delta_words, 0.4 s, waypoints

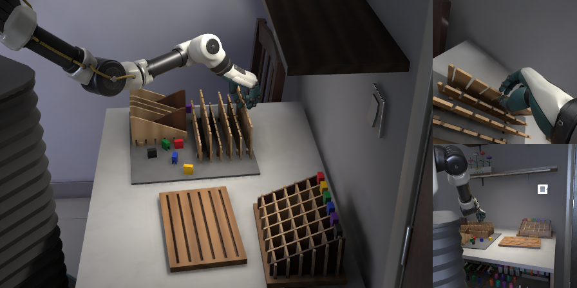R 74 948 1749, 5 100 0, 100 -4 8, 9, tips 16 35 124, 23 58 125, 6 59 125, -10 40 66, -21 39 60. Base. Camera 1067, -1 53 85, 100 1 0

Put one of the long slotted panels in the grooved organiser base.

R down 2 close 9t500504500i500493500m500494500r500500500l500500501 B500500500
